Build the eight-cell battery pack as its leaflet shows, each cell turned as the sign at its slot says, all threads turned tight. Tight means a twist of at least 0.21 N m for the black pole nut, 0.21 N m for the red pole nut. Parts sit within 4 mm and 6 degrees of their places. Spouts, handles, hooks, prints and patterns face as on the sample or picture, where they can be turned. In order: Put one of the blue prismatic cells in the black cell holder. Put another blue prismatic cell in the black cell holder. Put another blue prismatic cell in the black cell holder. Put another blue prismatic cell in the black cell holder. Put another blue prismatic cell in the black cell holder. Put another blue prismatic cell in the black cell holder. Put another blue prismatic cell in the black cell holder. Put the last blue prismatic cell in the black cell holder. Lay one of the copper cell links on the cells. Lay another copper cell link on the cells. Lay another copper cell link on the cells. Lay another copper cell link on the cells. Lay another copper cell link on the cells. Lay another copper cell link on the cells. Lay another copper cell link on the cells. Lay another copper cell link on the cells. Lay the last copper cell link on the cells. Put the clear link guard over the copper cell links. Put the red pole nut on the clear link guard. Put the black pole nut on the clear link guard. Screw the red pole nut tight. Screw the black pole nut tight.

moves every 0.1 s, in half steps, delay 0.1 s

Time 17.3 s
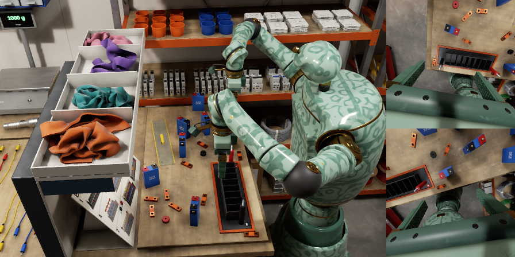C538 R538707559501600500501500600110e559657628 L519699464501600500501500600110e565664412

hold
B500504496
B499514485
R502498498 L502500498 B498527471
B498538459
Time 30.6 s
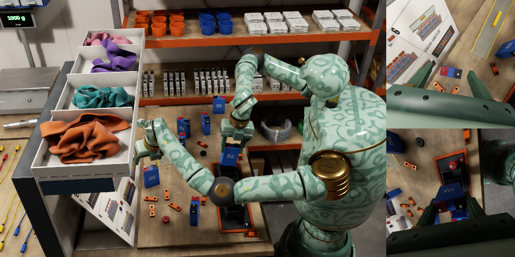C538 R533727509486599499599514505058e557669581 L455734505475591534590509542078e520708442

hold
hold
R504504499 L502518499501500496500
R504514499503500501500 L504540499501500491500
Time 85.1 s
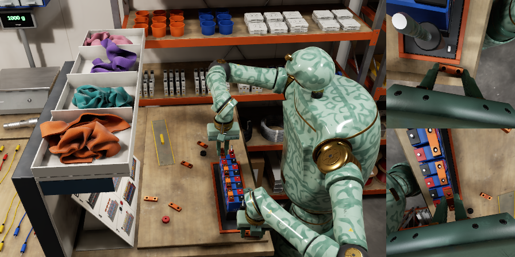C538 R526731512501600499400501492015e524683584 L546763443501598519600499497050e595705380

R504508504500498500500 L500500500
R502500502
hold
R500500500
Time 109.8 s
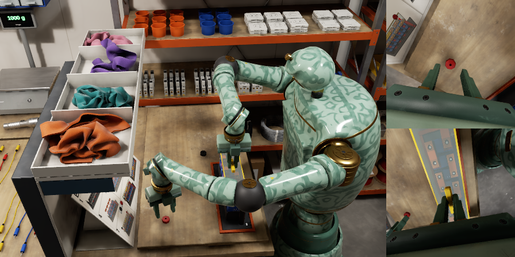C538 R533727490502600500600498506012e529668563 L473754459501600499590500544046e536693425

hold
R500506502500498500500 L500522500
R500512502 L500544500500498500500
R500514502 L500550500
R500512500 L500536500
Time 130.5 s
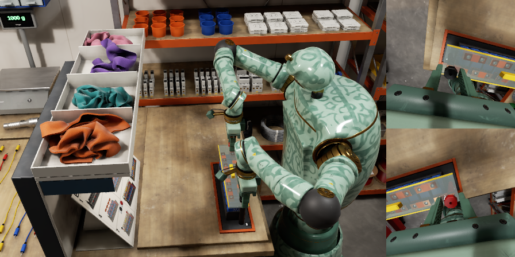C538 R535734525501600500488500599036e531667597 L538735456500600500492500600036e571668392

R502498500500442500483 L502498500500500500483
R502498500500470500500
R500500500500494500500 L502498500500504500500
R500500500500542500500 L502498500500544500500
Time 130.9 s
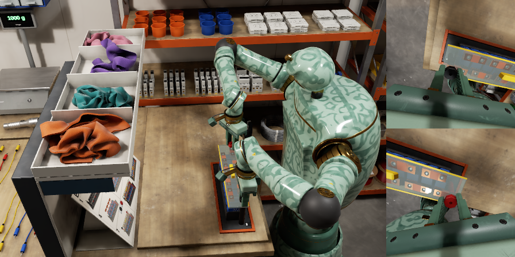C538 R536734525501600500443501582025e532665597 L538735456501600500491500600025e571668392

R500500500500588500500 L502498500500588500492
R500500500500612500492 L500498500500612500500
R500500500500616500500 L500498500500618500500
R502500500500616500500 L500498500500618500500
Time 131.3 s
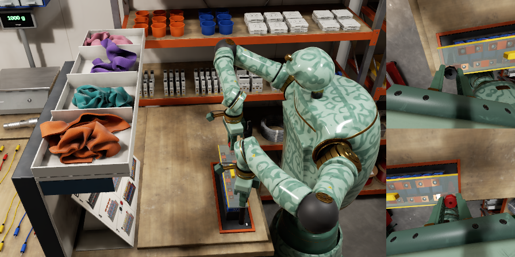C538 R535734525501600500490500599025e531667597 L538735456501600500541499591025e571672392

R502500500500616500500 L502498500500618502500
R502500498502616500500 L502498500502618502500
R502500498502616500500 L502498500500616500500
R500500498500616500500 L502498500500618500500
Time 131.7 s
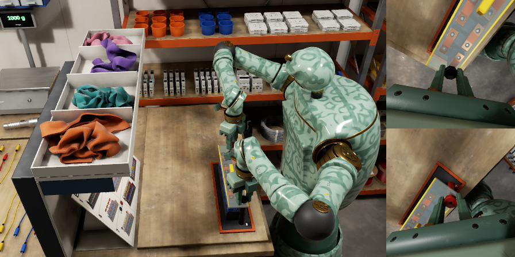C538 R535734526501600500567499574025e530669597 L538735456501600500596499529025e569677390

R500500498500616500500 L500498502502618500500
R500500498500616500500 L500498502502618502500
R500500498500616500500 L502498500502616502500
R500500498500616500500 L502498500502618500500
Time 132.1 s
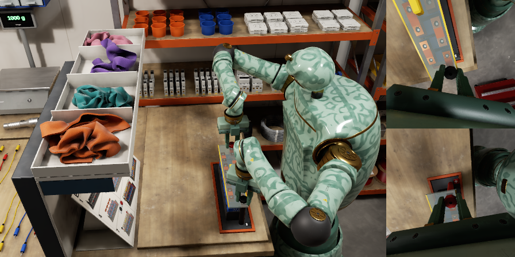C538 R536734526501600500600499501025e529672598 L538735456501600500585499448025e568683390

R500500498500616500500 L502498500502618500500
R500500498500616500500 L502498500502618502500e500516498
R500500498500616500500 L502498500502616502500
R500500498500616500500 L502498500502616500500
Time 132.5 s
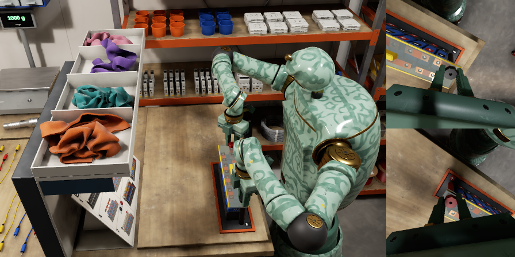C538 R536734526501600500568499426025e528676598 L538735456501600500517500402025e567687390

R498500498502618500500 L502498500502618500500
R498500498502618500500 L502498500502618500500
R498500498502616500500 L502498500502618500500
R500500500502616500500 L502498500500618500500
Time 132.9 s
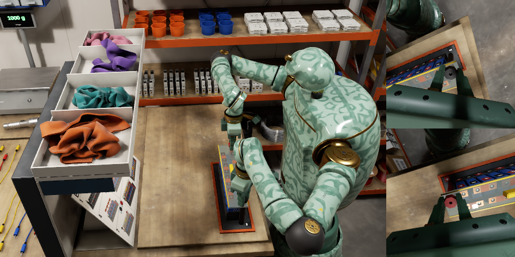C538 R536734526501600500490500400025e527680598 L538735456501600500438500421025e566692390

R500500500502616500500 L502498500500616500500
R500500500502616500500 L502496500502616500500
R500500500502610500500 L502496500500610500500
R500500500500570500500 L502496500500572500500
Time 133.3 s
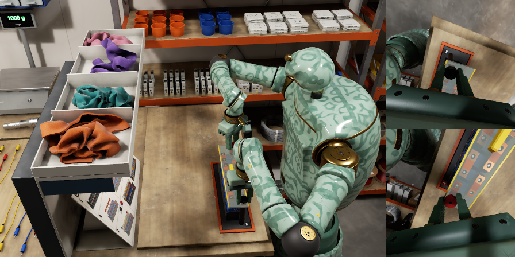C538 R536734525501600499420501440025e526685597 L538735456501600500400501494025e565698391

R500500500500528500500
hold
hold
R500500500500492500511 L500496500500492500511
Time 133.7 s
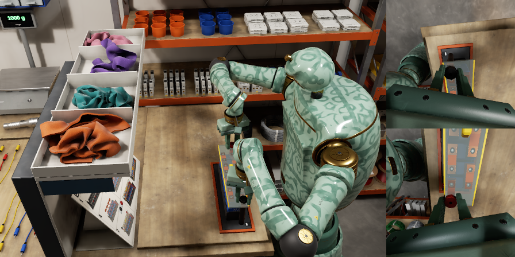C538 R536734525501600500405501468025e526687597 L538735456501600500403501526025e564700392

R500500500500480500500 L500496500500480500500
R502498500500444500500 L502498500500442500500
R502498500500408500500 L502500500500402500500
R502498500500390500500 L502500500500382500500
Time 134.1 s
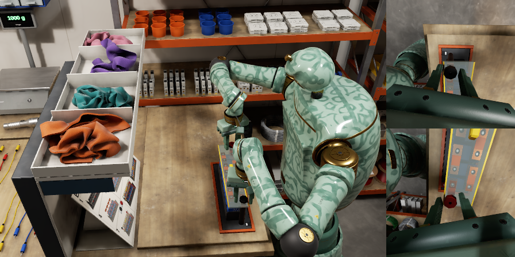C538 R535734525501600500413501451036e526686597 L538735456501600500400501507036e564698391

R500498500500386500500 L502500500500378500500
R500498500500386500500 L500498500500378500500
R500500502500386500500 L500498500500378500500
R502498502498386500500 L500498500500376500500
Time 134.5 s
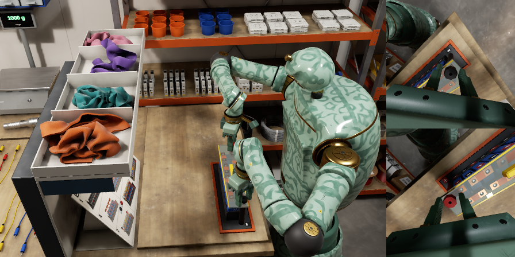C538 R535734525501600500475500403036e527680597 L538735456501600500430501429036e566692390

R502498500498386500500 L502498500500376500500
R500498500500386500500 L502498502500378500500
R500500500500386500500 L502500500500378500500
R500500500500386500500 L502500500500378498500
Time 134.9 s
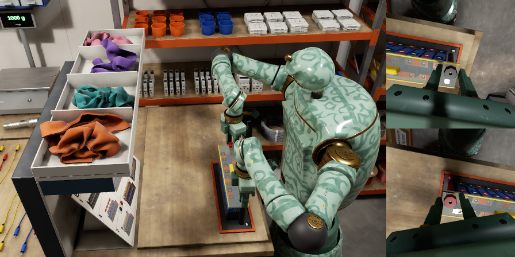C538 R536734525501600500554499416036e528676598 L538735456501600500511500401036e567687390

R502498500498386500500 L502498500500378498500
R502498500500386500500 L500498500500378500500
R500498502500386500500 L500498500500378500500
R500498500500388500500 L500498500500378500500
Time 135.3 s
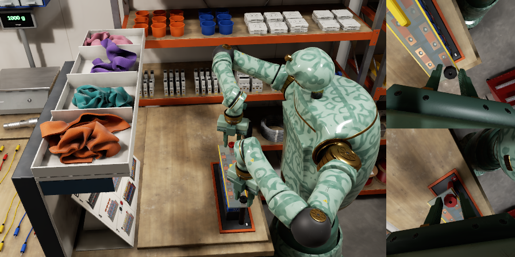C538 R536734525501600500598499482036e529672597 L538735456501600500584500445036e568682390

R500498500498386500500 L502500500500378498500
R500498500498386500500 L502500502500378498500
R502500500500386500500 L502498502500378500500
R502500500500386500500 L500498500498378500500
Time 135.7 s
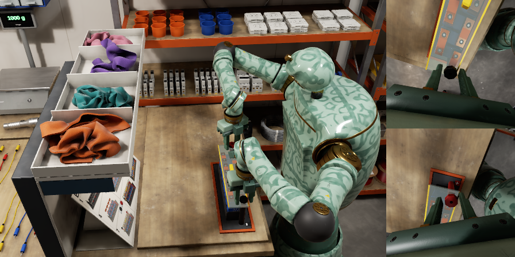C538 R535734525501600499581500559036e530669598 L539735456501600501596499530036e570677390

R502498500500386500500 L500498500500378498500
R500498502500386500500 L500498500500378498500
R500500500500390500500 L502500500500378500500
R500500500500414500500 L502500500500378500500
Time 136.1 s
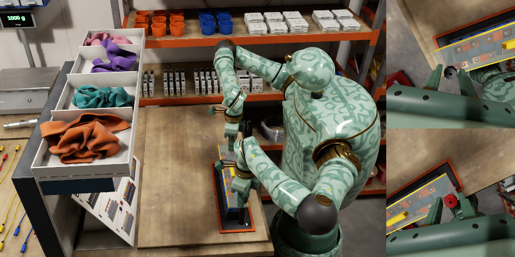C538 R536734525501600500512500599036e531667597 L538735456501600500538499592036e570672392

R502498500500444500500 L502498500500382500500e508466510
R502498500500474500500 L500498500500410500500
R502500500500490500483 L500498500500442500483
R500500500 L502500500500470500500
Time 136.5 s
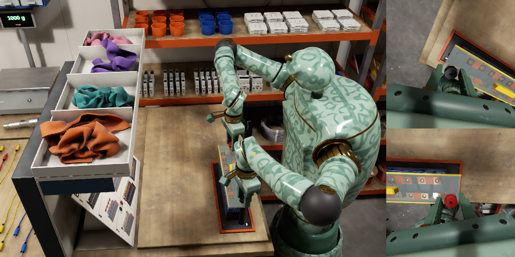C538 R536734525501600500467501594036e532665597 L538735456501600500461500592036e572666393

R500500500500504500500 L502500500500494500500
R500500500500544500500 L502500500500542500500
R500500500500588500492 L500500500500590500491
R500500500500612500500 L500500500500614500500
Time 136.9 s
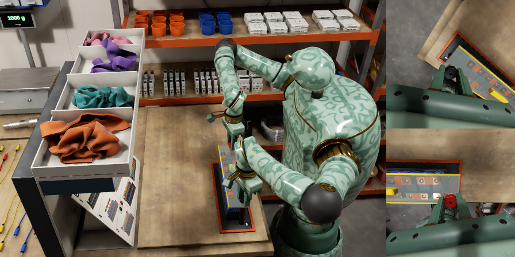C538 R536734525501600500477500597025e531666597 L538735456501600500459500591026e572666393

R500500500500616500500 L500500500500618500500
R500500500500616500500 L500498500500616500500
R500500500500616500500 L500498500500616500500
R500500498500616500500 L500498500500618500500
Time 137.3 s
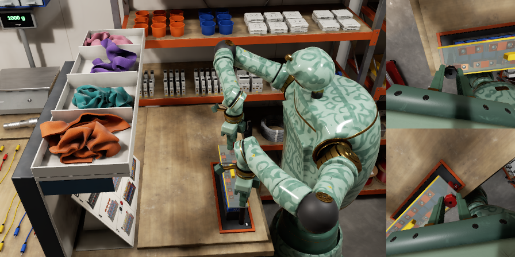C538 R536734526501600500555500583025e531668597 L538735456501600500539500592025e570672392

R500500498502616500500 L500498500502618500500
R500500498502616500500 L500498500502618500500
R500500498500616500500 L502498500502618502500
R500500498500616500500 L502498502500618502500
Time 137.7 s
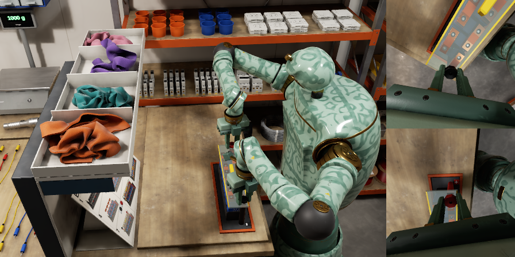C538 R536734526501600500599499515025e530671597 L538735456501600500595499531025e569677391

R500500498500616500500 L502498502500618502500
R500500498500616500500 L502498502502618500500
R500500498500618500500 L502498502502618500500e496518500
R500500498500616500500 L502498500502616500500
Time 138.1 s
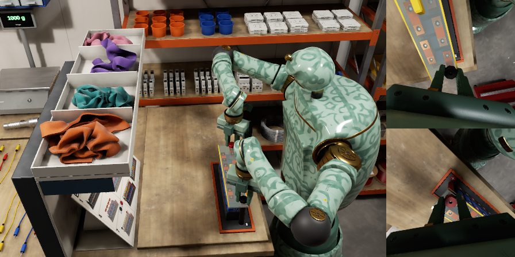C538 R536734526501600500578499437025e529674598 L538735456501600500586499449025e568683390

R500500498500616500500 L502498500502618502500
R500500498502616500500 L502498500502618502500
R500500498502616500500 L502498500502618500500
R500500498502616500500e492532498 L502498500502618500500
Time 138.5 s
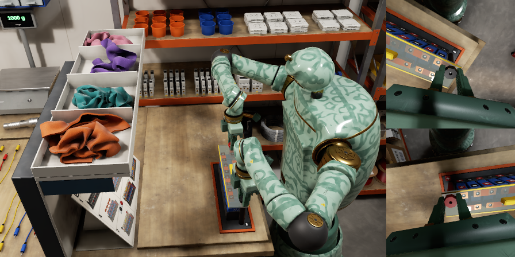C538 R536734526501600500505499400025e528678598 L538735456501600500519500402025e567687390

R500500500502616500500 L502498500502618500500
R500500500502618500500 L502498500502618500500
R500500500502618500500 L502498500502618500500
R500500500502616500500 L502498500500618500500
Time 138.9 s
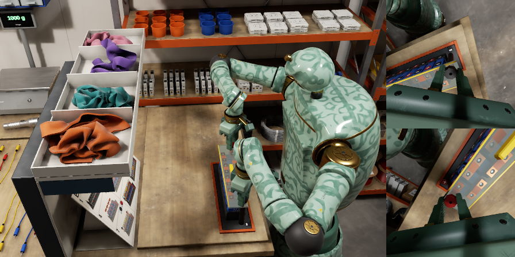C538 R536734525501600499430500429025e526685597 L538735456501600500439500420025e566692390

R500500500502608500500 L502498500500608500500
R500500500500570500500 L502498500500570500500
R502500500500528500500
hold
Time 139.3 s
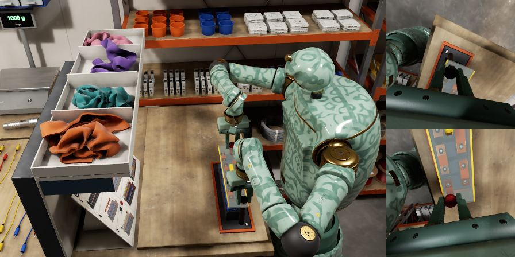C538 R535734525501600500400501492025e526689597 L538735456501600500402501480025e565697391

L502498500500500500500
hold
R500500500500498500511 L502498500500498500511
R500500500500494500500 L502498500500492500500
R502498500500482500500 L500498500500480500500
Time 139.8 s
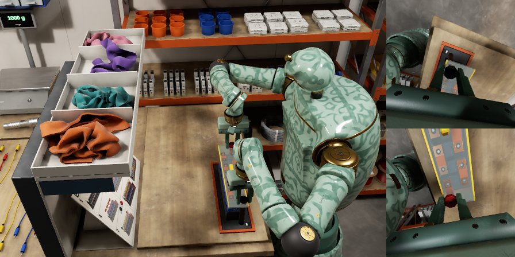C538 R535734525501600500400501494036e526689597 L538735456501600500402501482036e565697391

R502498500500444500500 L500498500500446500500
R500498500500408500500 L500498500500410500500
R500500500500390500500 L502498500500390500500
R500498500500388500500 L502498500500386500500
